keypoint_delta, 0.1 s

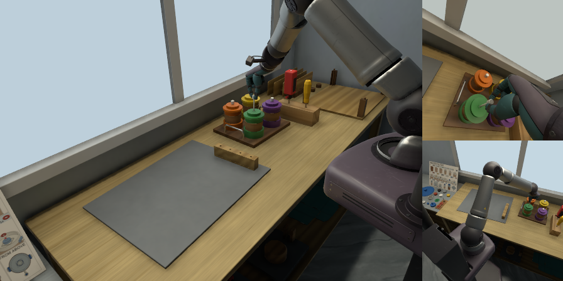R 146 451 1151, 0 100 -1, -50 0 87, 2, tips 16 35 125, 16 59 126, 7 45 64, -10 42 57, -22 41 52. Base. Camera 645, -3 49 87, 100 5 0

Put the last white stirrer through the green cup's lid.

R501534501498500504502499496t501507498i501493498m500500500r500499500l500500500 B500500500
